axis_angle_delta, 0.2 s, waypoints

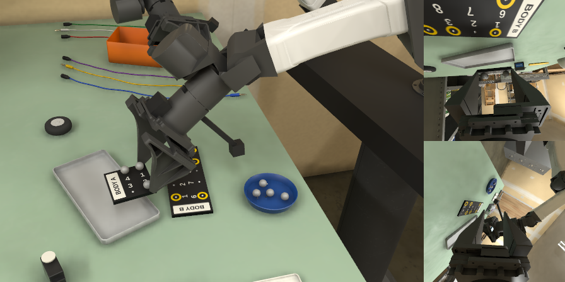R 465 -115 137, -9 91 -39, -36 34 87, 40. L 645 88 67, 75 0 -66, 0 100 0, 69. Camera 776 644 563, -32 -73 -60, -93 38 3

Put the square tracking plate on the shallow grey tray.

right position: 0.0 0.0 0.0; rotation: -0.06 0.93 -0.37 0.2
left position: 0.4 0.1 -0.2; rotation: 0.18 0.27 0.95 1.2; gripper: 6.4
